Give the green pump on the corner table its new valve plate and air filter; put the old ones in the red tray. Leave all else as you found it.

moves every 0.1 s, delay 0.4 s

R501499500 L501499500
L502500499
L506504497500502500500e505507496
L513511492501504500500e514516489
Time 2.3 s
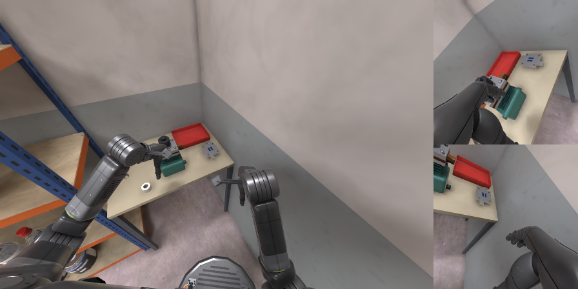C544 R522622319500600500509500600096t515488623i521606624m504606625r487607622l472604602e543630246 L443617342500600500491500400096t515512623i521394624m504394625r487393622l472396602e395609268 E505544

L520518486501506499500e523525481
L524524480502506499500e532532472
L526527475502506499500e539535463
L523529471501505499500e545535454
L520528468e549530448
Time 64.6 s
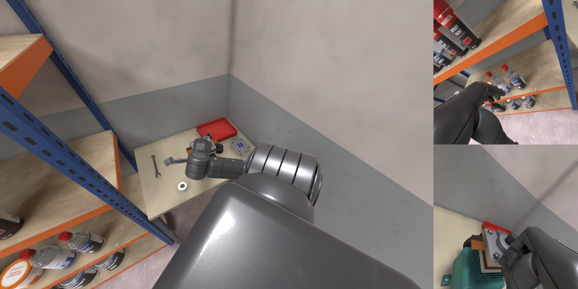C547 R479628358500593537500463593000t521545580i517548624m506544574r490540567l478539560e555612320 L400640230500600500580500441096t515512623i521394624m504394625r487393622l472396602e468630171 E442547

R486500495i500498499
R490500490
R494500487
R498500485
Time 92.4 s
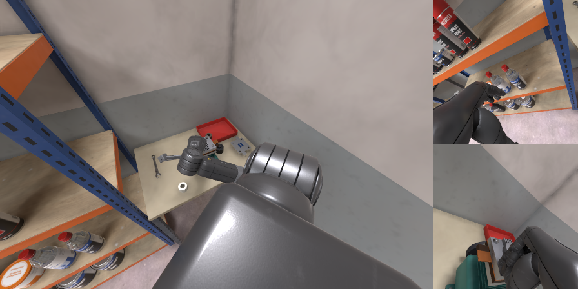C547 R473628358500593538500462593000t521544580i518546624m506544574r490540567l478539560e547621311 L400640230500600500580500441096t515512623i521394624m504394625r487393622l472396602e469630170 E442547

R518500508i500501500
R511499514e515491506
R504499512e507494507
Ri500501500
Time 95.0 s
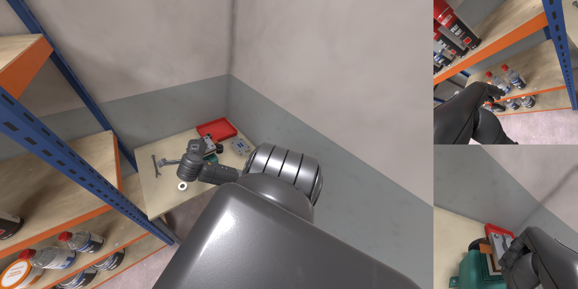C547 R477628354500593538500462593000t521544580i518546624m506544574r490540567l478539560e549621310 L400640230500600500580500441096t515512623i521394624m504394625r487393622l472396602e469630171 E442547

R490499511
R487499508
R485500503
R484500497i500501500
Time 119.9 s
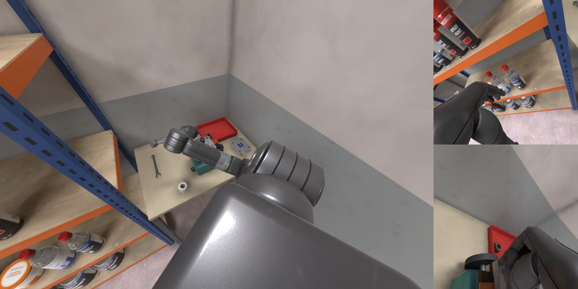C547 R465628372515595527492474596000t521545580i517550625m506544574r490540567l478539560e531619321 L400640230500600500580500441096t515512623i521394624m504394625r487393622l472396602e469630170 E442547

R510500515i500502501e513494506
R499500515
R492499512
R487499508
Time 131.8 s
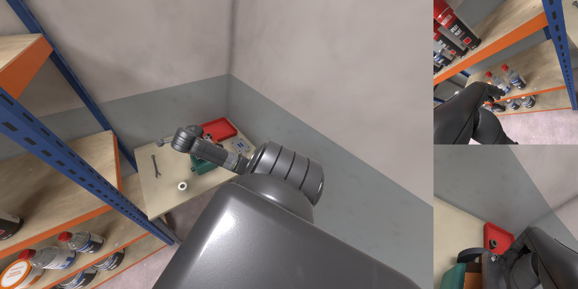C547 R472622374515595527491474596000t521545580i518548625m506544574r490540567l478539560e537617323 L400640230500600500580500441096t515512623i521394624m504394625r487393622l472396602e469630170 E442547

R511495507501479505500
R511495507502479505500
R511495508502479505500
R512496508502479506500
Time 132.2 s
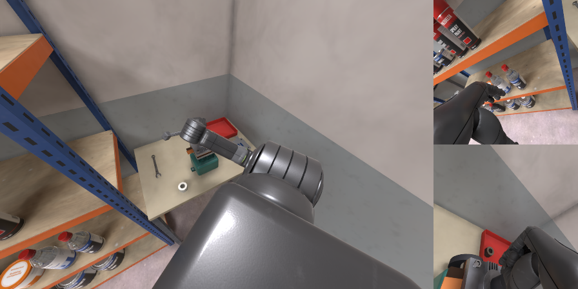C547 R476617377504595530473472592000t521545580i518548625m506544574r490540567l478539560e548612325 L400640230500600500580500441096t515512623i521394624m504394625r487393622l472396602e469630170 E442547

R512497509502479506500
R512498509502479505500
R511498509502479505500
R510499508501479505500
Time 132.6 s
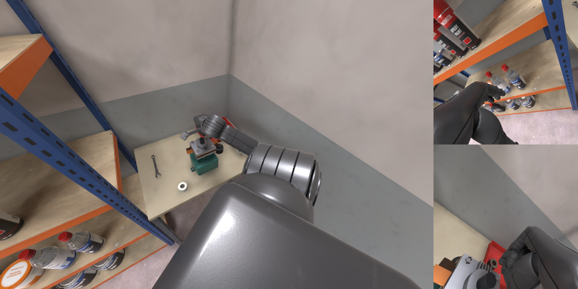C547 R480615380488594531450468580000t521545580i518548625m506544574r490540567l478539560e565606320 L400640230500600500580500441096t515512623i521394624m504394625r487393622l472396602e469630170 E442547

R509500508501479506500
R508502507501480506500
R509513508501485504500
R509525509501491502500
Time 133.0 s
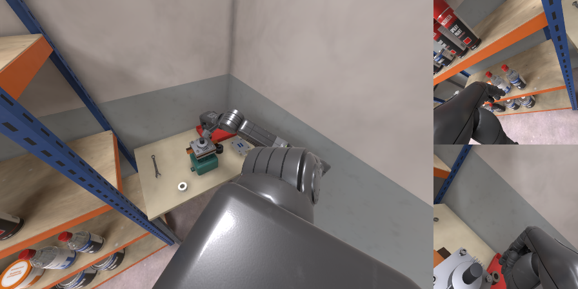C547 R484615383476593528434463565000t521545580i518548625m506544574r490540567l478539560e578597316 L400640230500600500580500441096t515512623i521394624m504394625r487393622l472396602e469630170 E442547

R506530506
R502526502
R499516499
hold
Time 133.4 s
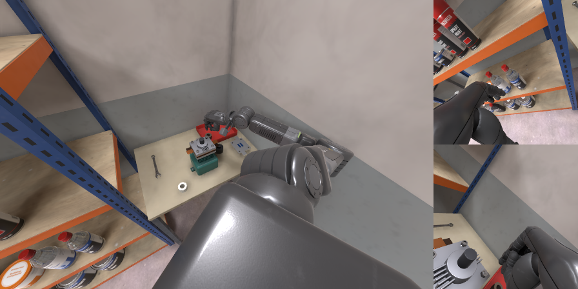C547 R488621387465591523424458549000t521545580i518548625m506544574r490540567l478539560e585585318 L400640230500600500580500441096t515512623i521394624m504394625r487393622l472396602e468630170 E442547

hold
hold
hold
hold
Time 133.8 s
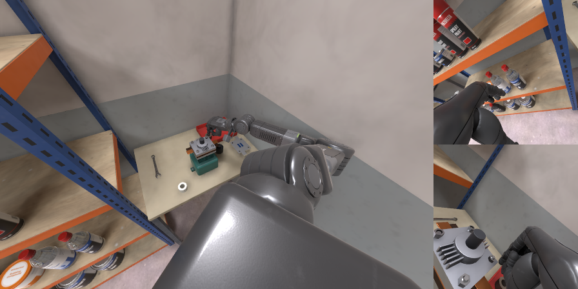C547 R488627387465591523424458549000t521545580i518548625m506544574r490540567l478539560e585586318 L400640230500600500580500441096t515512623i521394624m504394625r487393622l472396602e468630170 E442547

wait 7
R498502500
R497503500
R492503498
R488500497
R486500495
R487499493
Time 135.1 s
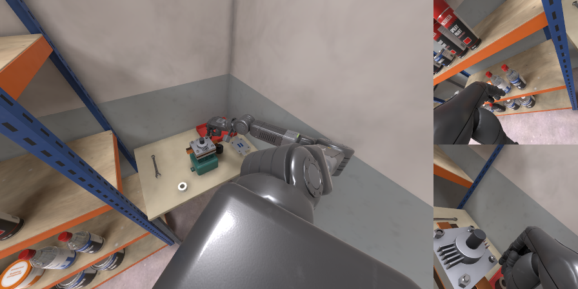C547 R488628387465591523424458549000t521545580i518548625m506544574r490540567l478539560e585586318 L400640230500600500580500441096t515512623i521394624m504394625r487393622l472396602e468630170 E442547

R490500490
R495500487500500500500i500498499
R501499487
R507499489i500496499
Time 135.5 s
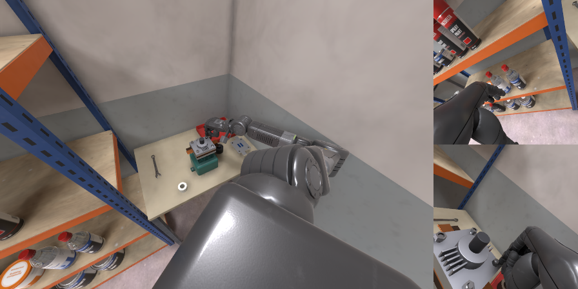C547 R485628386465591523424458549000t521545580i517549625m506544574r490540567l478539560e582590318 L400640230500600500580500441096t515512623i521394624m504394625r487393622l472396602e468630170 E442547

R511500491i499500500
R514501494
R514500505i500497499
R513499516i501495499
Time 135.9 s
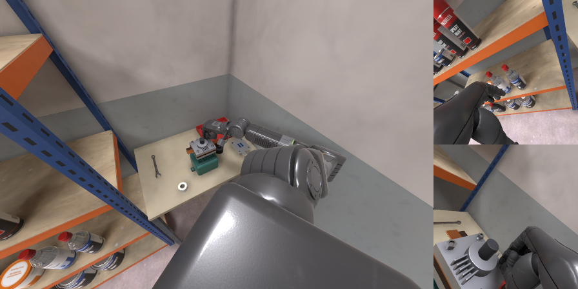C547 R484628381465591523424458549000t521545580i517549625m506544574r490540567l478539560e583592314 L400640230500600500580500441096t515512623i521394624m504394625r487393622l472396602e469630170 E442547

R502498521i500498499e500482519
R493499518
R486499509
R485499501500500500500
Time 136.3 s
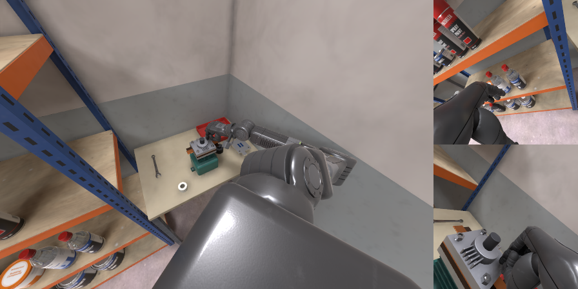C547 R489628381465591523424458549000t521545580i517549625m506544574r490540567l478539560e587587314 L400640231500600500580500441096t515512623i521394624m504394625r487393622l472396602e469630171 E442547

R486499495
R487499492
R490500488i500502501
R494502486i500502501
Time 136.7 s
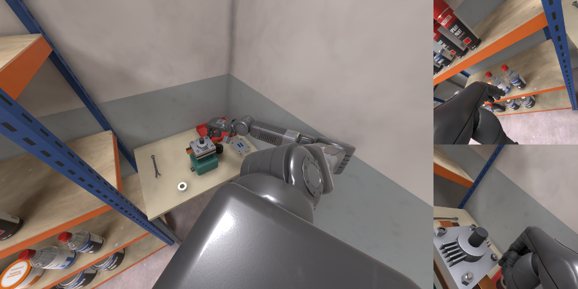C547 R487628387465591523424458549000t521544580i518546624m506544574r490540567l478539560e584586319 L400640230500600500580500441096t515512623i521394624m504394625r487393622l472396602e468630170 E442547

R501502487i500502501
R507501489
R511500491i500499500
R514500493
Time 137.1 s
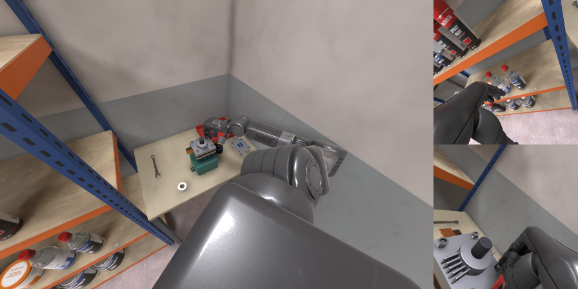C547 R483627384464590523424457549000t521544580i517548625m506544574r490540567l478539560e583590317 L400640230500600500580500441096t515512623i521394624m504394625r487393622l472396602e468630170 E442547

R514500504
R512499516i500496499e505486507
R502499521i500499500e496496511
R493499518e491504511
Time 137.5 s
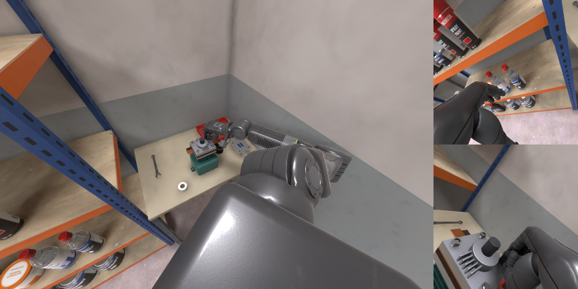C547 R487628380464591523424458549000t521545580i517551626m506544574r490540567l478539560e586589313 L400640230500600500580500441096t515512623i521394624m504394625r487393622l472396602e469630170 E442547

R486499509
R485499501
R486499495
R487499493
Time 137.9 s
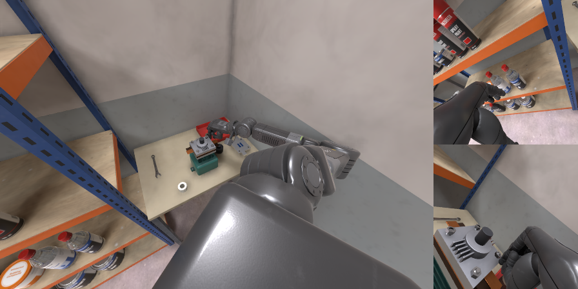C547 R489628385464591523424458549000t521545580i517548624m506544574r490540567l478539560e585586317 L400640230500600500580500441096t515512623i521394624m504394625r487393622l472396602e468630170 E442547

R490499489
R495500487
R502500487i500497499
R507500489
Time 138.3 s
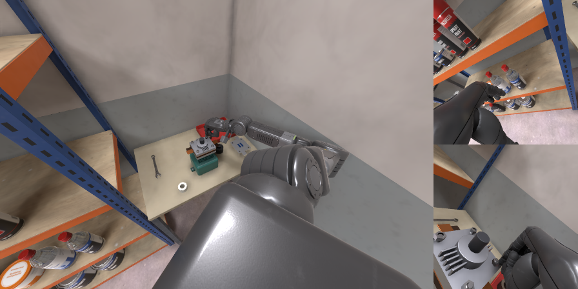C547 R485628386464591523424457549000t521545580i517550625m506544574r490540567l478539560e582590318 L400640230500600500580500441096t515512623i521394624m504394625r487393622l472396602e469630170 E442547

R511500491
R513500494i501496499
R515500505i501494498
R513500516i501494498
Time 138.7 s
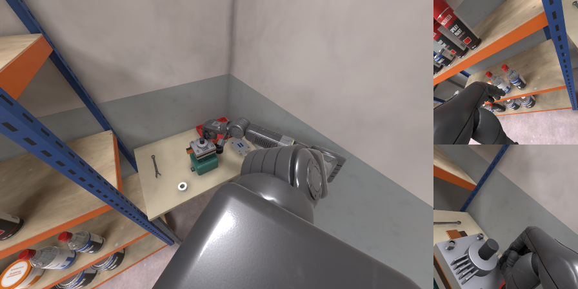C547 R484628381464591523424457549000t521545580i517550625m506544574r490540567l478539560e583592314 L400640230500600500580500441096t515512623i521394624m504394625r487393622l472396602e469630170 E442547

R503499521i500501500
R492498518i500501500
R486498509
R485499501i500502501
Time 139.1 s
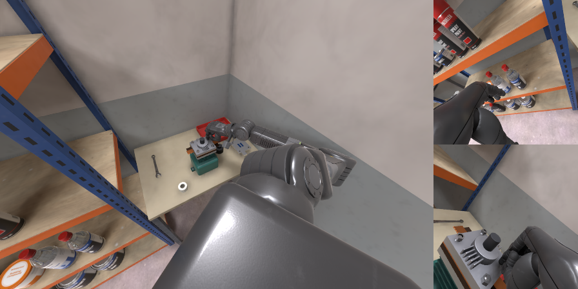C547 R489628381464591523424458549000t521544580i518546624m506544574r490540567l478539560e587587314 L400640231500600500580500441096t515512623i521394624m504394625r487393622l472396602e469630171 E442547

R486499495i500502501
R487499492
R490500488i499501500
R494500486
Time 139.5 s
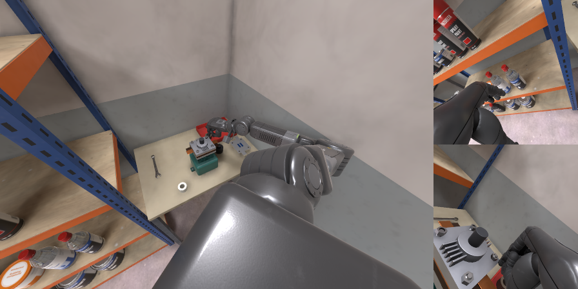C547 R487628387464591523424458549000t521544580i518545624m506544574r490540567l478539560e584587318 L400640230500600500580500441096t515512623i521394624m504394625r487393622l472396602e469630170 E442547

R501501487
R507501489i500499500
R512501490
R514501493
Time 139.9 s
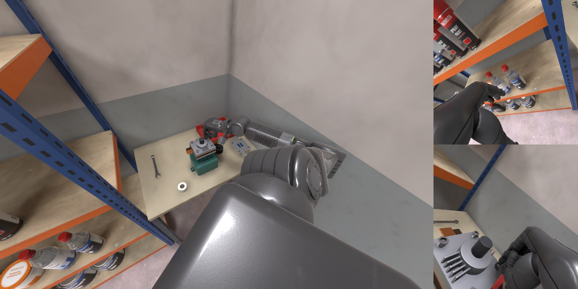C547 R483628383464590523424457549000t521545580i517550625m506544574r490540567l478539560e582591317 L400640230500600500580500441096t515512623i521394624m504394625r487393622l472396602e469630170 E442547

R514500505i500497499
R512499516
R502499520
R493499517i500501500
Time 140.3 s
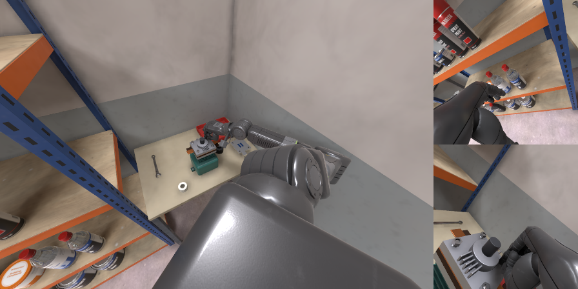C547 R487628380464591523424458549000t521545580i517550625m506544574r490540567l478539560e586590313 L400640230500600500580500441096t515512623i521394624m504394625r487393622l472396602e469630171 E442547

R486499509
R485499501
R486499495
R487499492
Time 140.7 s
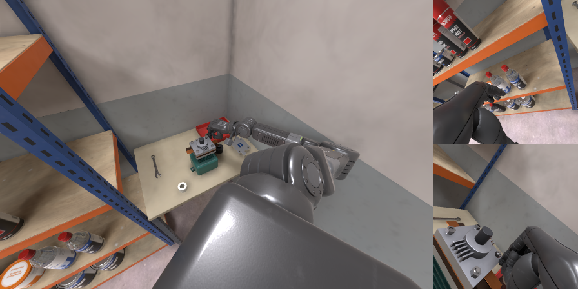C547 R489628386464591523424458549000t521544580i517547624m506544574r490540567l478539560e586585317 L400640230500600500580500441096t515512623i521394624m504394625r487393622l472396602e468630170 E442547

R489499488
R494500485i500502501
R501501485
R507501488
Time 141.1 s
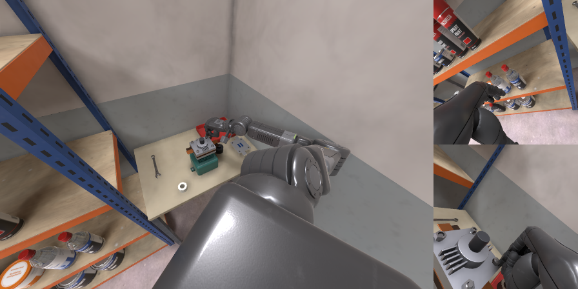C547 R485628386465590524424457549000t521544580i517547624m506544574r490540567l478539560e583589318 L400640230500600500580500441096t515512623i521394624m504394625r487393622l472396602e468630170 E442547

R511500490i500497499
R514500494
R514500504i500497499
R511499515i500499500e507477512
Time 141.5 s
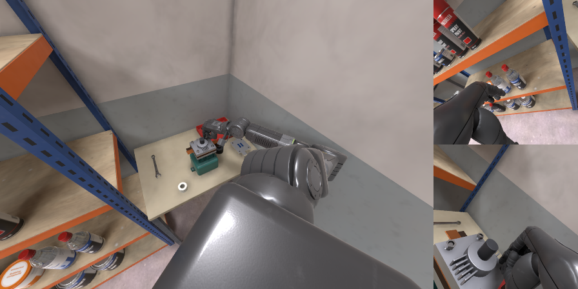C547 R484628381465591523424458549000t521545580i517551625m506544574r490540567l478539560e584591315 L400640230500600500580500441096t515512623i521394624m504394625r487393622l472396602e469630170 E442547

R501499520
R493499518i500501500
R491499510
R495499504
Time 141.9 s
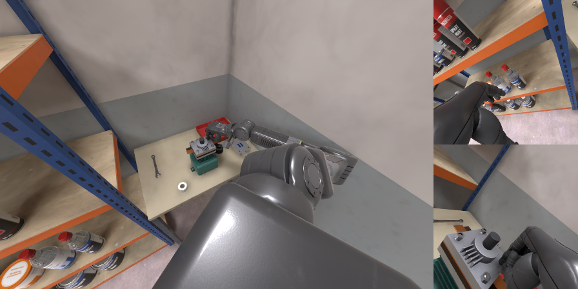C547 R489628381464590523424457549000t521545580i517547624m506544574r490540567l478539560e587586314 L400640231500600500580500441096t515512623i521394624m504394625r487393622l472396602e468630171 E442547

hold
hold
hold
hold
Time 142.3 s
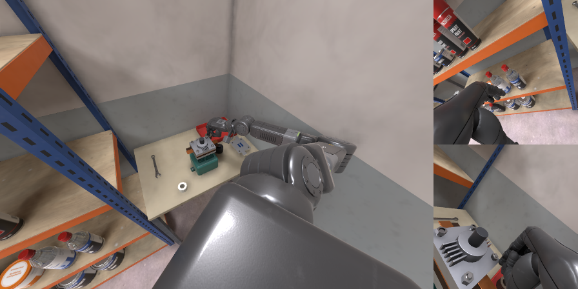C547 R488628387464591523424458549000t521545580i517548624m506544574r490540567l478539560e586584319 L400640230500600500580500441096t515512623i521394624m504394625r487393622l472396602e469630170 E442547

hold
R494499498
R489499497
R486499495
R486499493i499503501
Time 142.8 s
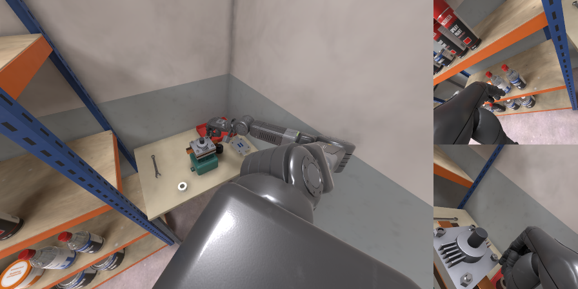C547 R488628387464591523424458549000t521545580i517548624m506544574r490540567l478539560e585584319 L400640230500600500580500441096t515512623i521394624m504394625r487393622l472396602e468630170 E442547

R490500489i499503501
R495500487
R501499487
R506499489i500499500
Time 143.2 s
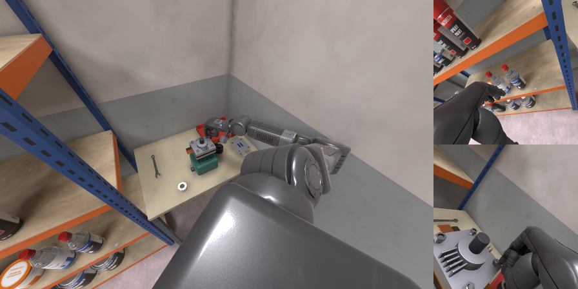C547 R484628386464590523424457549000t521545580i517550625m506544574r490540567l478539560e583587319 L400640230500600500580500441096t515512623i521394624m504394625r487393622l472396602e468630170 E442547

R511500491
R514501494i501496499
R514500505i501493498
R514500516e505485506
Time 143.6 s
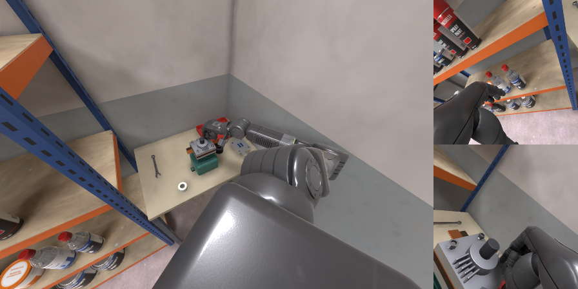C547 R485628381464591523424457549000t521545580i516553626m506544574r490540567l478539560e584590316 L400640230500600500580500441096t515512623i521394624m504394625r487393622l472396602e469630170 E442547

R507500523i501491497e496496511
R494500519i500497499e490505512
R486499510i499500500
R484498502i499502501
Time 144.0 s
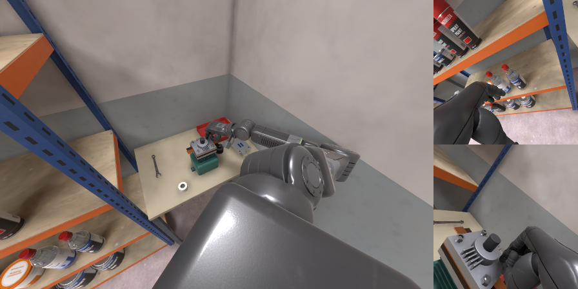C547 R490628382464591523424458549000t521545580i517549625m506544574r490540567l478539560e588585315 L400640231500600500580500441096t515512623i521394624m504394625r487393622l472396602e469630171 E442547

R485498495
R487499492
R490500488
R494500486
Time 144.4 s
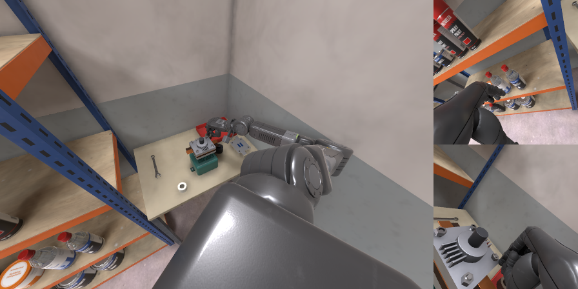C547 R486628386465591523424458549000t521545580i517547624m506544574r490540567l478539560e584587318 L400640230500600500580500441096t515512623i521394624m504394625r487393622l472396602e468630170 E442547

R501500486
R507500488i501496499
R512500490i501497499
R514500494
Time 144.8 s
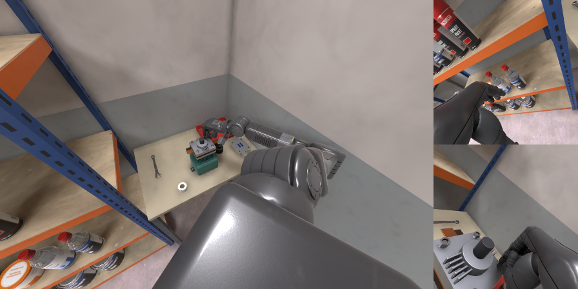C547 R483628383464590523424457549000t521545580i517551625m506544574r490540567l478539560e582591316 L400640230500600500580500441096t515512623i521394624m504394625r487393622l472396602e469630170 E442547

R514500504i500499500
R511500515i499501500
R502499520
R492499518
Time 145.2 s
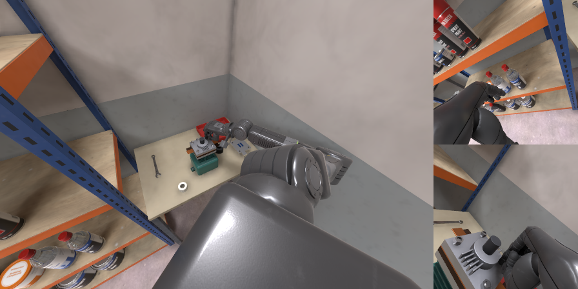C547 R487628380464591523424458549000t521545580i518547624m506544574r490540567l478539560e586590312 L400640230500600500580500441096t515512623i521394624m504394625r487393622l472396602e469630171 E442547

R486499509
R485499501
R486499495
R487499492i500502501
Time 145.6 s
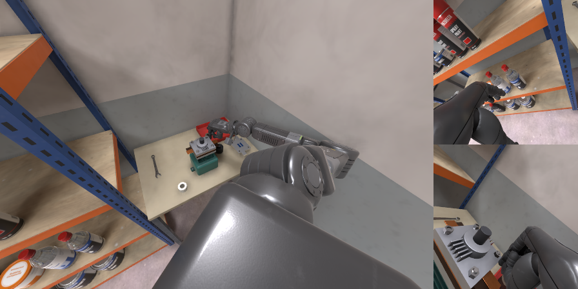C547 R488628386464591523424458549000t521544580i518546624m506544574r490540567l478539560e586585317 L400640230500600500580500441096t515512623i521394624m504394625r487393622l472396602e468630170 E442547

R489499488
R493499485i500501500
R500499485i500498499
R507500487
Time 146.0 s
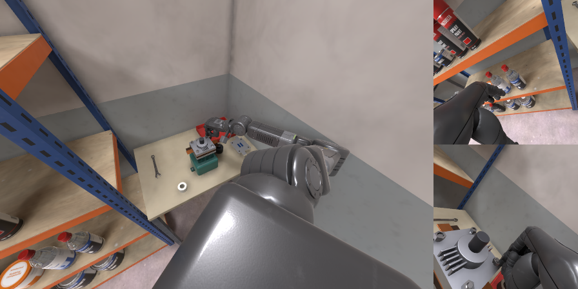C547 R484628385464590523424457549000t521544580i517549625m506544574r490540567l478539560e582589318 L400640230500600500580500441096t515512623i521394624m504394625r487393622l472396602e468630170 E442547

R512500490
R515501494
R513500504
R510500515
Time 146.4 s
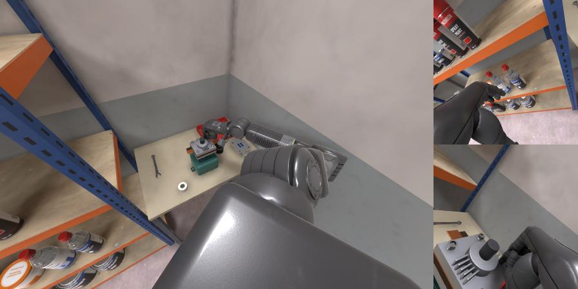C547 R485628381465591523424458549000t521544580i517546624m506544574r490540567l478539560e584591315 L400640230500600500580500441096t515512623i521394624m504394625r487393622l472396602e469630170 E442547

R501499520
R493499518
R487499509
R486499501
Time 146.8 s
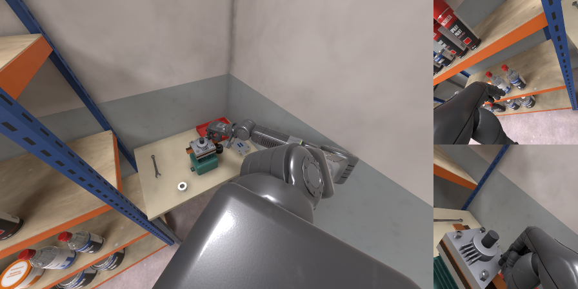C547 R489628382464591523424458549000t521544580i518546624m506544574r490540567l478539560e587586314 L400640231500600500580500441096t515512623i521394624m504394625r487393622l472396602e468630171 E442547

R486499495
R487499492i500502501
R488499487
R493500485i500501500
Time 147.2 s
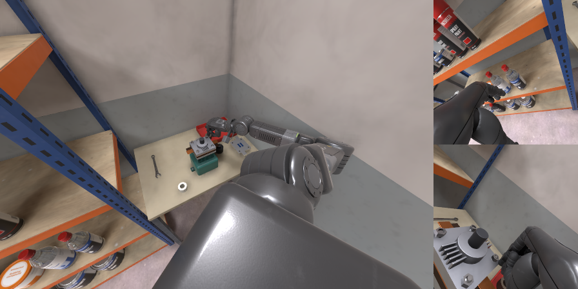C547 R487628387465591523424458549000t521544580i518546624m506544574r490540567l478539560e584586319 L400640230500600500580500441096t515512623i521394624m504394625r487393622l472396602e468630170 E442547

R500499485i500497499
R507499488
R512500490
R515500494e512488492
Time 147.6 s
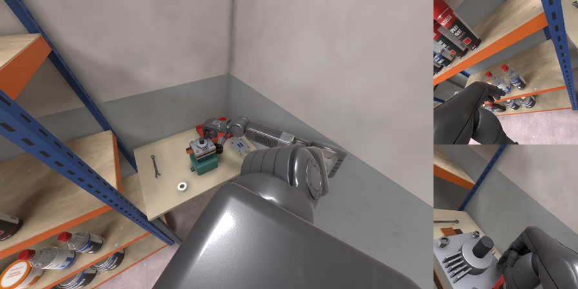C547 R483628383464591523424457549000t521545580i517550625m506544574r490540567l478539560e583590317 L400640230500600500580500441096t515512623i521394624m504394625r487393622l472396602e469630170 E442547

R514500504
R510499515e504485508
R501499520e496496511
R492499518e491504512
